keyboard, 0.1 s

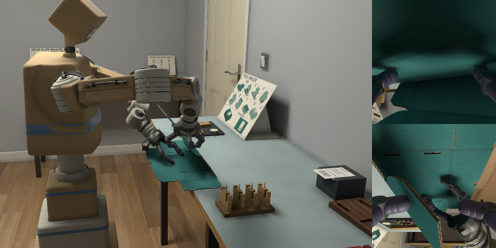R 0 474 1344, -9 82 57, -99 -1 -15, 48, tips 0 -33 132, 0 32 131. L -30 573 1501, 73 62 -29, 36 0 93, 84, tips 0 52 146, 0 -49 146. Base. Camera 589, 0 27 96, 100 -2 0

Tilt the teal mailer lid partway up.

R> d9 r7 w4 e3 j1 x1
